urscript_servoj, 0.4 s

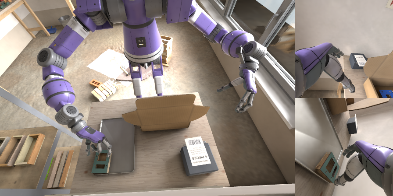R joints 69 53 -72 81 104 -25 -98, 590 -233 80, 67 -5 -74, 8 100 0, 81, tips 15 -1 124, 24 95 126, 6 95 125, -10 40 66. L joints 1 47 28 108 83 -55 19, 435 364 191, 24 -66 -71, -96 -26 -9, 96, tips 15 12 123, 21 -106 124, 4 -106 125, -13 -107 122. Torso joints 497. Base. Camera 743 50 690, -58 -6 -81, 4 99 -10
servoj([1.1974, 0.9292, -1.2575, 1.4089, 1.8111, -0.4338, -1.7077]) # right
rq_move(40) # right
set_thumb([0.015, -0.001, 0.124]) # right
set_index([0.024, 0.095, 0.126]) # right
set_middle([0.006, 0.095, 0.125]) # right
set_ring([-0.010, 0.040, 0.066]) # right
servoj([0.0148, 0.8221, 0.4826, 1.8816, 1.4508, -0.9683, 0.3235]) # left
rq_move(0) # left
set_thumb([0.015, 0.012, 0.123]) # left
set_index([0.021, -0.106, 0.124]) # left
set_middle([0.004, -0.106, 0.125]) # left
set_ring([-0.013, -0.107, 0.122]) # left
set_torso([0.497])
set_base([0.000, 0.000, 0.0000])

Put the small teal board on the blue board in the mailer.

servoj([1.1200, 0.8199, -1.1716, 1.2296, 1.9036, -0.4634, -1.9096]) # right
set_index([0.024, 0.094, 0.125]) # right
set_middle([0.006, 0.094, 0.125]) # right
set_base([0.000, 0.000, 0.0001])
